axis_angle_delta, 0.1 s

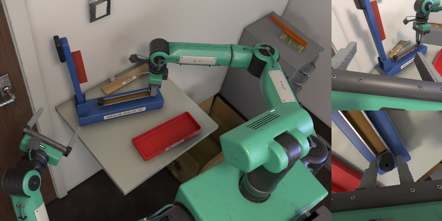R 643 -103 93, 1 0 -100, 83 -56 1, 36. L 527 314 293, 67 -74 -7, -72 -62 -31, 110. Base. Camera -94 466 1216, 45 -40 -80, -53 -84 12

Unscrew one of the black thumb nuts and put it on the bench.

right position: 0.0 0.0 0.1; rotation: 0.01 0.00 -1.00 28.5
left position: 0.0 0.0 0.0; rotation: 1.00 -0.08 -0.02 0.1
base: 0.0 0.0 0.0
